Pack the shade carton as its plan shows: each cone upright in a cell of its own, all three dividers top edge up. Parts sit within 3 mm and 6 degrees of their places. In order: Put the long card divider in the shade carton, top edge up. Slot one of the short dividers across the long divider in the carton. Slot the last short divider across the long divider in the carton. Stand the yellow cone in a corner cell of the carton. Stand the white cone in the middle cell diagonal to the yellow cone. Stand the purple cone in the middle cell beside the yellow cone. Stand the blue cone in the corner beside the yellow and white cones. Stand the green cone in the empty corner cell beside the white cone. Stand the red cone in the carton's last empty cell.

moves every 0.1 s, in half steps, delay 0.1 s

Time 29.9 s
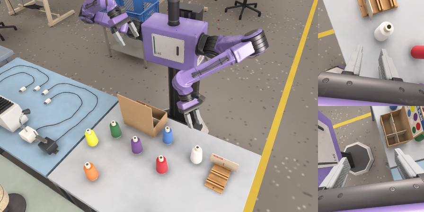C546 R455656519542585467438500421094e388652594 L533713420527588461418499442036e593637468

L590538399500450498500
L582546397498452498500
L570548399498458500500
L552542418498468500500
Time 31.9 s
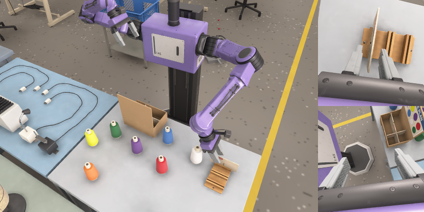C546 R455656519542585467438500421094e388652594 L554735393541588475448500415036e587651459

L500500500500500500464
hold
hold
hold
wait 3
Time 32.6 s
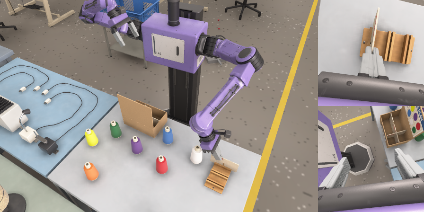C546 R455656519542585467438500421094e388652594 L554735393541588475448500415002e587651459

hold
R497504495500502500460 L500492500
R490508486500504500460 L500478500
R477522469500510500473 L498456502500502500500
R463536448500518500500 L495434507500508500500
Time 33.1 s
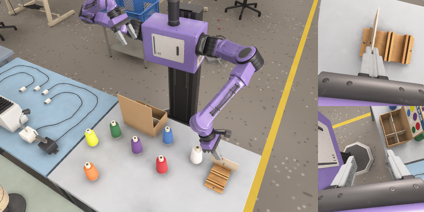C546 R455657518541585467438500422054e387652594 L554734393541588475448500415002e587650459

R450550428500526500500 L485418524502518500500e521454528
R439560413500534500500 L471410547500532500500
R434564406498538500500 L458414574500540498500
R430568404498542502500 L447426590500546498500
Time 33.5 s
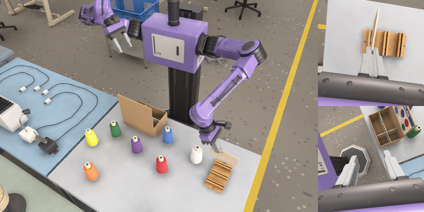C546 R446665506536585462426501432052e386654591 L551720398537588470438499421002e592642465

R431568402498544502500 L441438597502548498500
R431568400500546502500 L439450597502548500500
R431570400500546500500 L436458594502548500500
R431570400500546500500 L434464593502548500500
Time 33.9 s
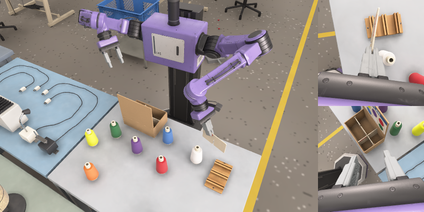C546 R435676489525585454412501453052e386655586 L541710414528588461419500441002e598637472

R431568402498546502500e498512447 L432470591500550500500
R433568402498546502500e501508441 L428472590500550500500
R433568402498548502500e504506436 L425476588500550500500
R435568400498548502500e507504430 L421480585502548500500
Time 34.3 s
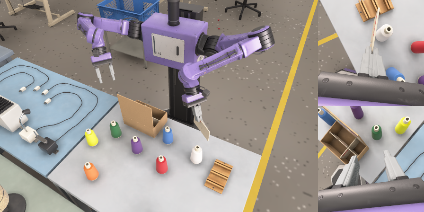C546 R423688473513585449403500477052e386656576 L530704429516588454406500466002e599634475

R435570400498546502500 L420484583502550500500
R437572399498544500500 L416488580502550500500
R439572399498544500500 L410492579502550500500
R441572400500542500500 L404496578502550500500
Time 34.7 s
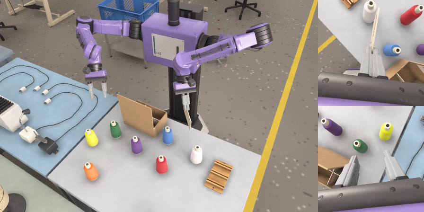C546 R413700456499585447400501503052e388658563 L517701443503588452400500494002e595631474

R445568404500540502500 L399502575502550500500
R448566409498536502500 L393508572502550500500
R457556423498528502500 L386518566502550502500
R470542442498520502500 L380530563502550502500
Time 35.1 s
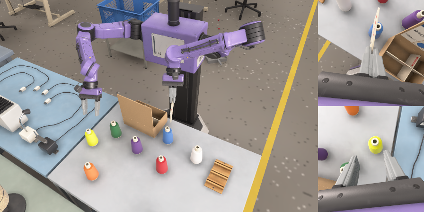C546 R403711441487585449403500525052e393661549 L500702455490588453402501522002e583627472

R482524464498512502500 L384546554502548502500
R491510482 L395562541502546502500
L422566528502536502500
L452560518500524502500
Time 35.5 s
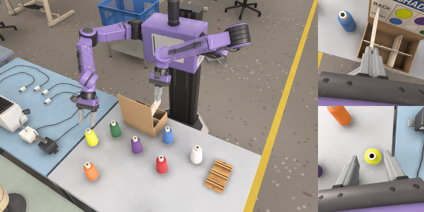C546 R400716435483585449405500532052e395662545 L482709463478588458412501547002e567629467

L478544508500512502500
hold
hold
hold
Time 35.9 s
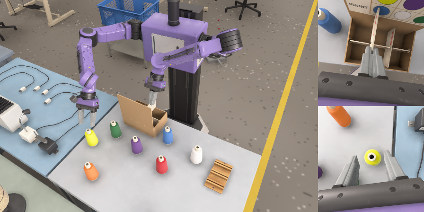C546 R400716434483584449405500532052e395662545 L477716464474588459416500554002e564631465

hold
R500502500 L500510500
R500506498 L500520498
R501512496 L500530498
